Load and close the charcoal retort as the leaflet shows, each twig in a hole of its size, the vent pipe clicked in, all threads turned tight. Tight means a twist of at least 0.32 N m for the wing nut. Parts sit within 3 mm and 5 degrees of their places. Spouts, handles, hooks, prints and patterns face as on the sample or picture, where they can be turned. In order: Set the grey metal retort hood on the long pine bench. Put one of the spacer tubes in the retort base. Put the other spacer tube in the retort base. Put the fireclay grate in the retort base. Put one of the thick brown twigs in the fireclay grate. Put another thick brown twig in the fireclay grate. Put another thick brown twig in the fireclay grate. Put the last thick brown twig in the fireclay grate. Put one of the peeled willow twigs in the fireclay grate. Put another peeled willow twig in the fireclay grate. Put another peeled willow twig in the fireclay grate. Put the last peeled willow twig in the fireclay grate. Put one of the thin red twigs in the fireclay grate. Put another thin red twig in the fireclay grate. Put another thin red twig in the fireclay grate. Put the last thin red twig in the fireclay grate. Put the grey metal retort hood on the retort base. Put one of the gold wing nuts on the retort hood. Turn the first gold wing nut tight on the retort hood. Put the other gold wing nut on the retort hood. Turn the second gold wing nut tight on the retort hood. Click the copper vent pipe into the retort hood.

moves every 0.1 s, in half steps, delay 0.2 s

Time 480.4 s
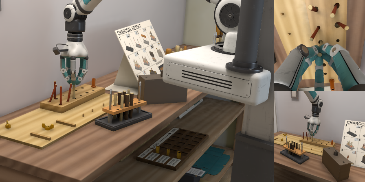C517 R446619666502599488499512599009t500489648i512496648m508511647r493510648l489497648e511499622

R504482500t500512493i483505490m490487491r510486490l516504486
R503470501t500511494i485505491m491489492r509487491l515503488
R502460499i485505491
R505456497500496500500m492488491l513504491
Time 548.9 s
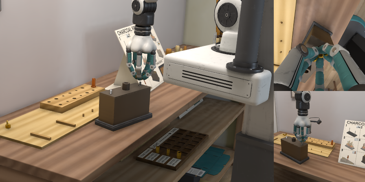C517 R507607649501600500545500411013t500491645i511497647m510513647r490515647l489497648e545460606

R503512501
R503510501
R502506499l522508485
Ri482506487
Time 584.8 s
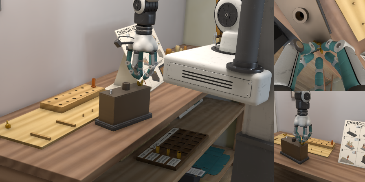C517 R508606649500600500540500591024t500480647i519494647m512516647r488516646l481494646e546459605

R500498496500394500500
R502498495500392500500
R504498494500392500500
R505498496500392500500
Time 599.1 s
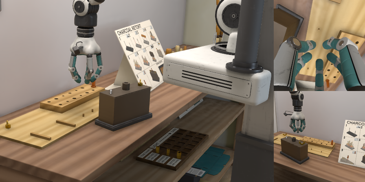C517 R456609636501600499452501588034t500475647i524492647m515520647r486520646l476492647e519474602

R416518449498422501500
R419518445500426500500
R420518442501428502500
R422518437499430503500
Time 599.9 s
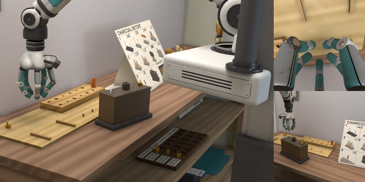C517 R418618612501600500400501495034t500475647i524492647m515520647r486520646l476492647e498495592

R448532456499466503500
R469528472501480502500
R487522486501488502500
R496510497
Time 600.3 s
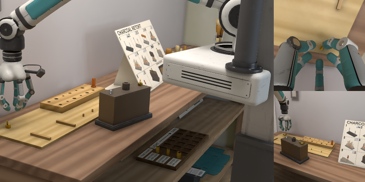C517 R404625600501600500408501461034t500475647i524492647m515520647r486520646l476492647e491510586

hold
R503496501
hold
R503500501
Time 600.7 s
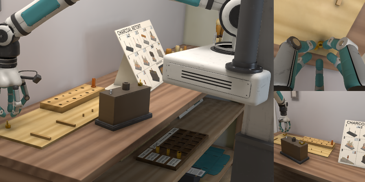C517 R402628598500600500410501456034t500475647i524492647m515520647r486520646l476492647e489514585

R503508501
R504520500498500501500
R504534498
R504546498
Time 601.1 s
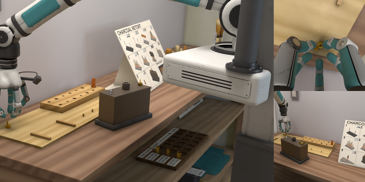C517 R402630598500600500410500456034t500475647i524492647m515520647r486520646l476492647e489514585

R502540499
R503524501
R503508501
hold
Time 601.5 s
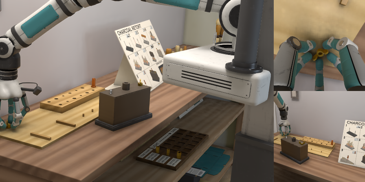C517 R402639598500600500410500456034t500475647i524492647m515520647r486520646l476492647e488521586

hold
Rt500504500i497501500m498497500r501498500l503501500
Rt500505500i496502500m497496500r502497500l505502500
Rt500505500i495502500m497496500r502497500
Rt500505500i495502500m497496500r502496500l506502499
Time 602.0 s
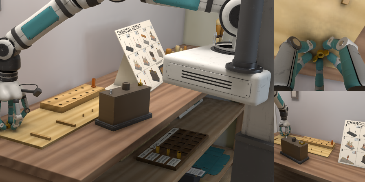C517 R402639598500600500410500456033t500475647i524492647m514520647r486520646l476492647e488522586

Rt500505500i495502500m497496500r502496500l506502499
Rt500505500i495502500m497496500r503496500l506502500
Rt500505500i495502500m497495500r503496500
Rt500505500i494502500m500499500r501500500l505502500
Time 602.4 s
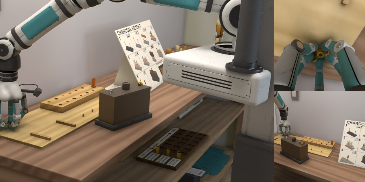C517 R402639598500600500410500456021t500483647i517494647m511515647r488515646l483494647e488522586

Rt500505500i494502499m500499499r500501500l506502499
Rt500505500i493503499l506503499
Rt500505500i493502499l506503499
Rt500501499i493502499l502501499
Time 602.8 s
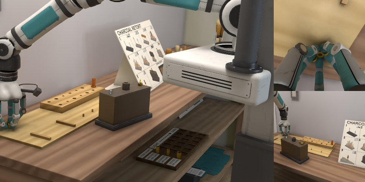C517 R402639598500600499410500456017t500489647i514496648m511515648r489516647l487495647e488521586

Ri491503501
Rt500505497i490503497m496494497r504495497l507502496
Rt500511495i486505489m492489493r508489493l515504492
Rt500515492i480507482m489484489r512484489l521506487
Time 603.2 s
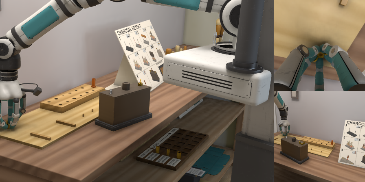C517 R402639598500600499410500456017t500489647i511496650m511516648r488516647l487496648e488521586

Rt500514492i479506483m488484489r512484489l521507487
Rm488485489l520506487
Rl520505487
hold
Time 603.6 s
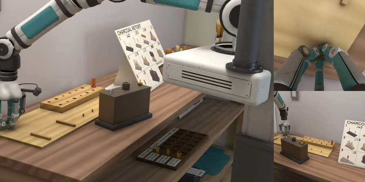C517 R402639598500600499410500456013t500493646i510498648m511513646r489515647l489497647e488522586

hold
R503492501
R505480502500498500500m487486490
R512464503500492500500
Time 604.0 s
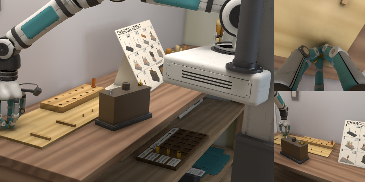C517 R402639598500600499410500456012t500493646i510498648m511513646r489515647l489497647e488522586

R522452505500486500500r513485489
R545444512500472500500t500509495i482504488m490487491r511488491l516505490
R568442519500458500500t500504498i488502493m494492495r507493495l511503494
R583444523500448500500t500503498i490502494m495494496r506495496l509502495
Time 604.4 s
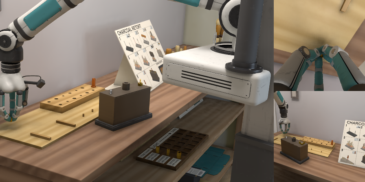C517 R405631599500600499414500449010t500495645i510498648m510513646r488513646l490497647e489514586

R591450524500440500500t500503498
R593456525500434500500m495493496
R593458525501428497500
R593458525501426497500
